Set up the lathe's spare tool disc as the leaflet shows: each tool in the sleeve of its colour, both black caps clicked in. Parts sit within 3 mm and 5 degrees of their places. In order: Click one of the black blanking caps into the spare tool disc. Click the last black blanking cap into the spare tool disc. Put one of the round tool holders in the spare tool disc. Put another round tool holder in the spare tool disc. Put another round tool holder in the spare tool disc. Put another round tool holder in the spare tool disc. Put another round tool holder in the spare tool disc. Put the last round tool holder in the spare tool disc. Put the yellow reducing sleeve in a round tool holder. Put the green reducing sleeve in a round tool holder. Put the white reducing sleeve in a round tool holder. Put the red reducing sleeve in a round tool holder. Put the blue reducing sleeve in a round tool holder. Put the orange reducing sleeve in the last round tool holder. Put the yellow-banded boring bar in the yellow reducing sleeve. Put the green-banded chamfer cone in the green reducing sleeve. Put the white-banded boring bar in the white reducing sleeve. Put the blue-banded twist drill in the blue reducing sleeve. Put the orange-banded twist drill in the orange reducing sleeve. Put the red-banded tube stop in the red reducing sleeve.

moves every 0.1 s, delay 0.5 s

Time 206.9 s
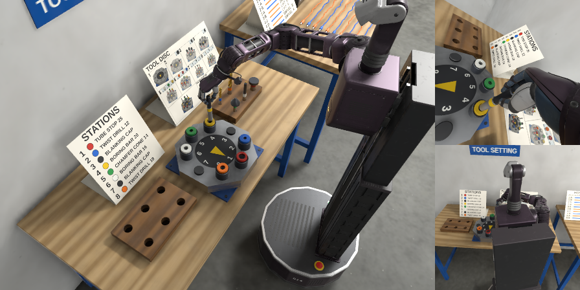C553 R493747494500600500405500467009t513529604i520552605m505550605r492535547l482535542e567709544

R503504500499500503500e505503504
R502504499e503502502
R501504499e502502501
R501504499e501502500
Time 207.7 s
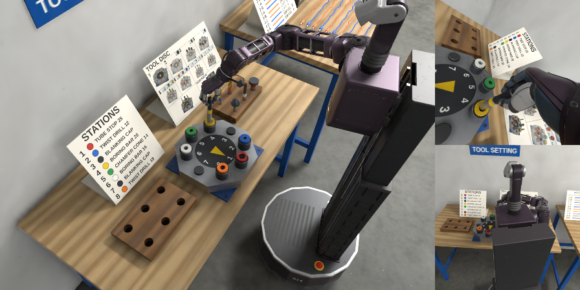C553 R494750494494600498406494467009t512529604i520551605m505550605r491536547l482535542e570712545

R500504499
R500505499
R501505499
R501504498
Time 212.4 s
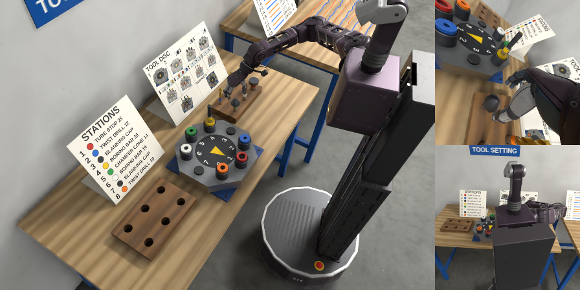C553 R521770527500600500411500454062t513502605i520577605m505577605r491534555l482533550e601714563

R500522500
R500526499
R500523499
R501516499
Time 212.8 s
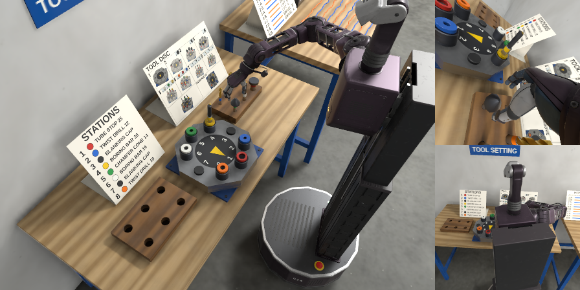C553 R521771527500600500411500454062t513502605i520577605m505577605r491534555l482533550e601714563

R500508499
hold
hold
hold
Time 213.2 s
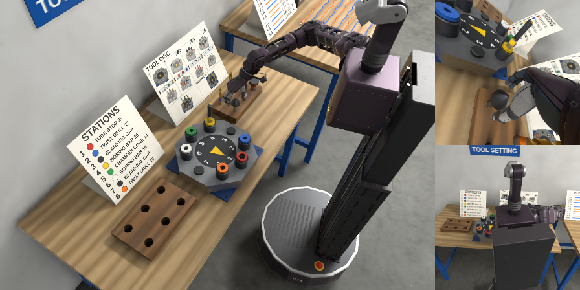C553 R521780527501600500411501454062t513502605i520577605m505577605r491534555l482533550e601718561

Rt500511500i500488500m500488500
hold
Rt500511500i500489500m500488500
Rt500510500i500495500m500495500
Rt500498500i500495500m500495500
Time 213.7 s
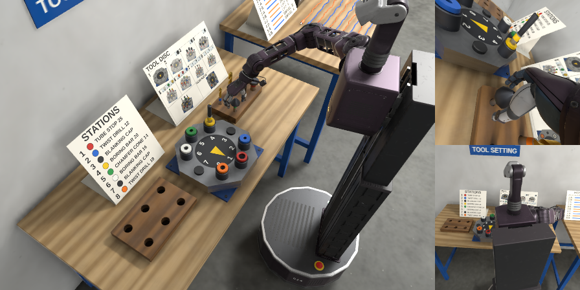C553 R521783527500600500411500454062t513502605i520577605m505577605r491534555l482533550e600720560

Rt500505499i500496499m500497499
Rt501513497i499493498m500494498r500500498l500500498
Rt502523495i499492498m500493497
R501495499m500492498r500500498
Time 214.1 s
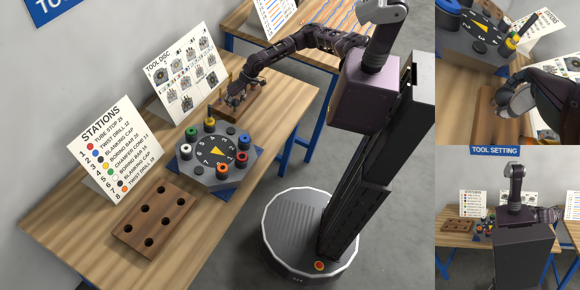C553 R521783527500600500411500454040t513512605i520565605m505565605r491534555l482533550e600720560

R501487499t501521495i499488498m500489497r500500498l501500498
R500479499r500500498
R500472498r500500498l500500498
R500467498r500500498l500500498
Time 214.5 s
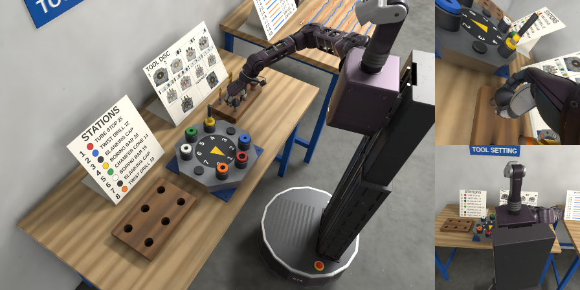C553 R521783527500600500411500454038t513513604i520563605m505563605r491534554l482533549e600720560

R500466499
R499462497500501500500r500500498l500501498e500483506
R499458493499502500500e499481506
R498457484500503500500r500501498
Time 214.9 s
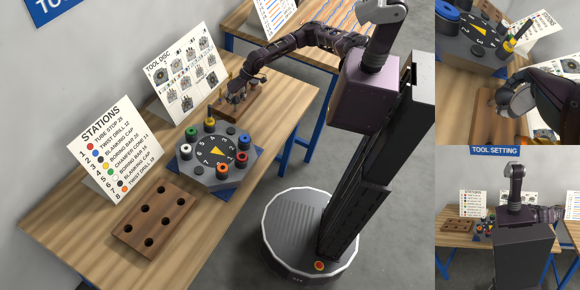C553 R521778527500600500411500454037t513514604i520563605m505563605r492534552l483533546e601718561

R496461472500504500500
R492469460500505500500
R489476453500506500500
R484483449500506500500r500501499l500501499
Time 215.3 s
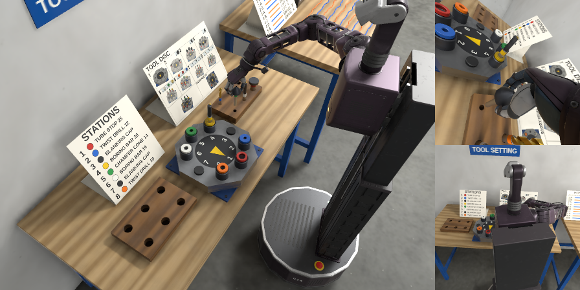C553 R521764526500600500411500455037t513513604i520563605m505563605r492534550l482534544e602712563

R480488449500505500500
R474493453500505500500
R467496457500506500500
R459498463500506501500e458499464
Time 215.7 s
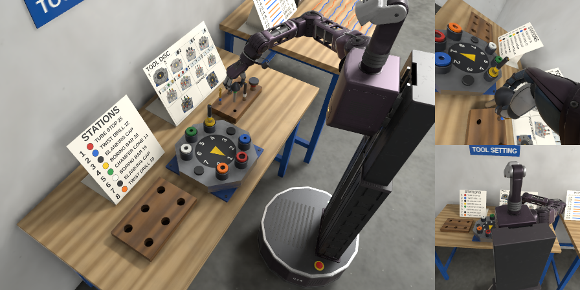C553 R519750514500600500408500460037t513513604i520563605m505563605r492535548l482534544e596708563

R454498470500505501500
R452499477500505501500
R452500484500505501500
R456504489500505501500
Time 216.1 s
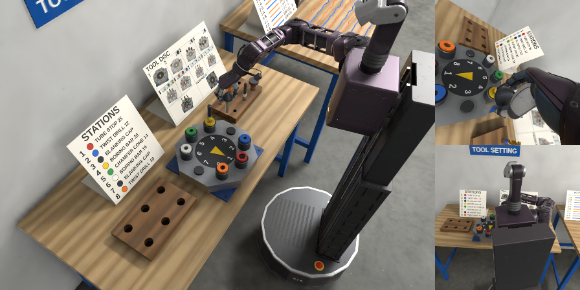C553 R509746495501600500405501468037t513513604i520563605m505563605r492536548l482535543e579710553

R461508492500504501500
R471512494500504501500
R482515497
R493513499
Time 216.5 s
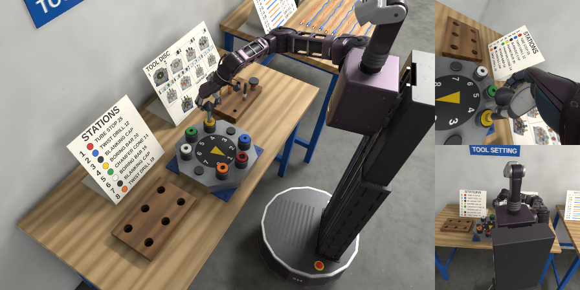C553 R490746484501600500403501475037t513513604i520563605m505563605r492536547l482535543e563709538

R499508501
Rt502521495r500501499
R501500500501501501500
hold
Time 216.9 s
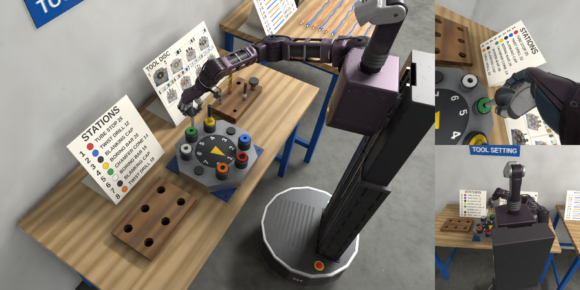C553 R475750481501600499402501481037t513513604i520563605m505563605r492536547l482535543e554709525

hold
hold
hold
hold
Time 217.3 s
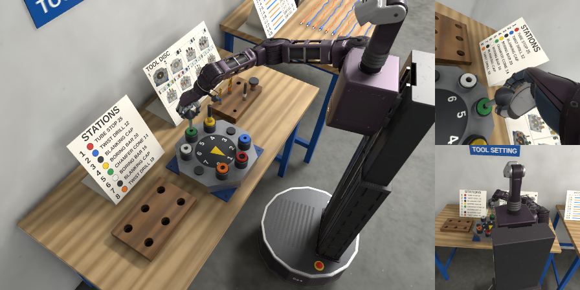C553 R474753481500600499402500482037t513513604i520563605m505563605r492536547l482535543e554711522

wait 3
R502500499
R502502500500500499500
R501504500
R501504499
R501504499
R501504499
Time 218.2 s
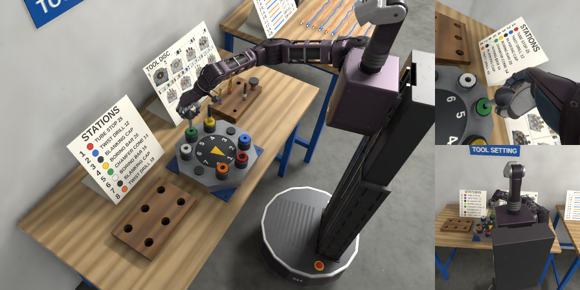C553 R474754481500600500402500482037t513513604i520563605m505563605r492537547l482535543e554711522

R501504499
R501505499
R501505499
R501505499
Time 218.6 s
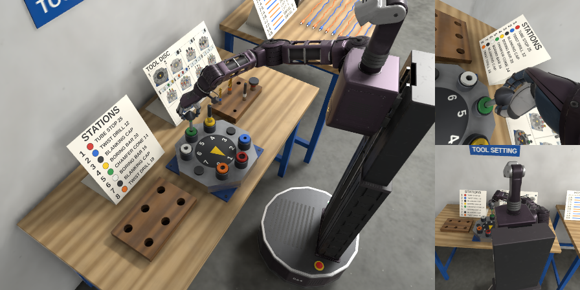C553 R474756481501600500402501482037t513513604i520563605m505563605r492537547l482535543e554712522

R501504498
R501504499
R501504499
R501504499
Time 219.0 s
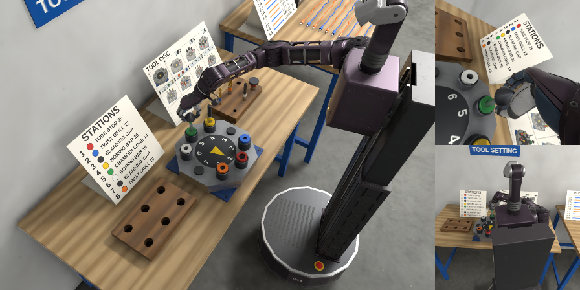C553 R474758481501600500402501482037t513513604i520563605m505563605r492537547l482535543e554713522

R501504498
R501505499
R501505499
R501505499
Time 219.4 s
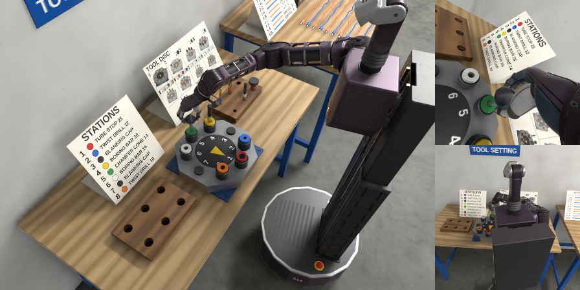C553 R474761481501600500402501482037t513513604i520563605m505563605r492537547l482535543e554715521

R501504499
R501504499
R501504499
R501504498
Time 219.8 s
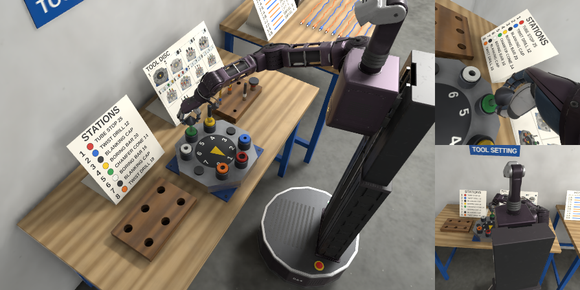C553 R474763481501600500402501482037t513513604i520563605m505563605r492537547l482535543e555716521

R501504499
R501504499
R501506499
R501506499
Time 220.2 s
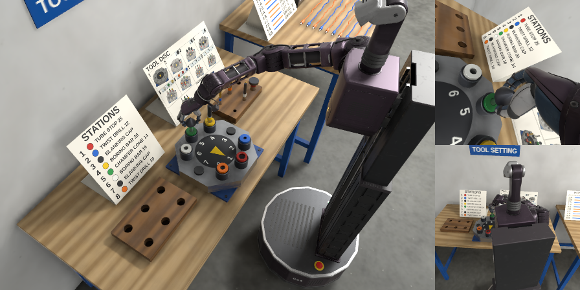C553 R474766481501600500402501482037t513513604i520563605m505563605r492537547l482535543e555717520

R501498499
hold
hold
hold
